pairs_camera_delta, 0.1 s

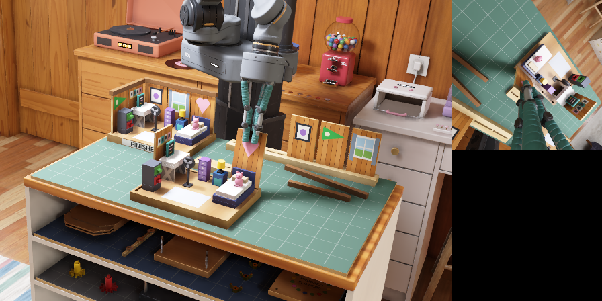R 61 -30 1473, -15 98 16, -41 9 -91, 11. Base. Camera 681, 7 -92 -38

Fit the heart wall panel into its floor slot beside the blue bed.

position x=-1 y=+0 z=+1 rotation rx=-0.1 ry=-0.1 rz=+0.0 grip=-3 | base forward=+0 left=+0 turn_left=+0.0
